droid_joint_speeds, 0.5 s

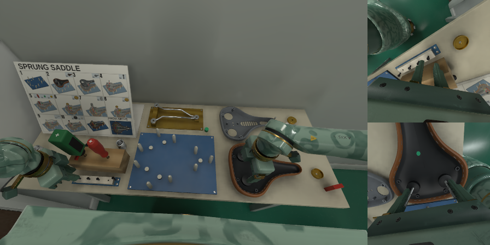R joints 68 53 -100 122 -147 85 -41, 326 -208 61, 0 3 -100, -100 -5 0, 95. L joints 106 93 -148 126 72 -53 13, 257 396 59, 10 -10 -99, 70 71 0, 24. Torso joints 379. Base. Camera 123 5 616, 56 4 -83, 6 -100 0

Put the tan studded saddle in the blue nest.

[0.25, 0.04, 0.09, 0.24, 0.15, 0.29, -0.03, 0.24, 0.00, 0.00, 0.00, 0.00, 0.00, 0.00, 0.00, 0.78, 0.000, 0.000, 0.000, 0.000]
